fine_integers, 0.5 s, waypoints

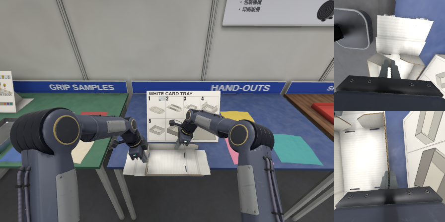R 628 -55 835, 0 35 -94, 100 0 0, 2. L 518 108 870, -1 -26 -97, 100 0 -1, 7. Base. Camera 61 0 1510, 80 0 -61, 0 -100 0
62774,-5464,83503,-20279,-20284,-3679,213,51758,10833,86952,20832,20885,-2838,749,0,0,0

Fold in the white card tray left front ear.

62775,-5445,83430,-20286,-20277,-3707,0,48039,8096,89428,20519,20491,-3430,3894,-5,4,0
